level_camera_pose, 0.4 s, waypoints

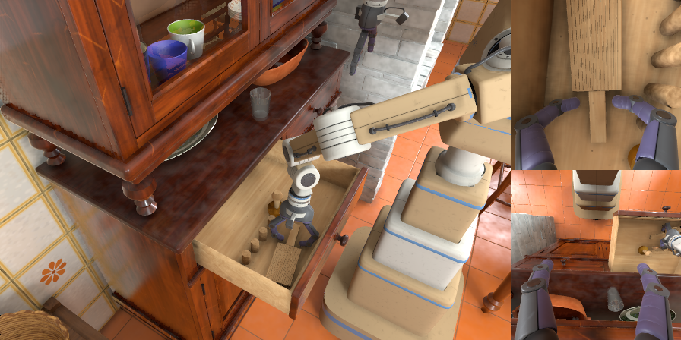R 294 483 928, 0 100 0, -51 0 -86, 126, tips 0 -74 146, 0 74 147. L 102 881 594, -8 97 -24, -95 0 33, 44, tips 0 31 130, 0 -30 130. Camera 885, 0 70 71, 100 0 0
R573621482500600500449500414126t500500500i500500500 L526720398492597476405500533044t500500500i500500500

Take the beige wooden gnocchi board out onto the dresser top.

L525721398492597476406500533044
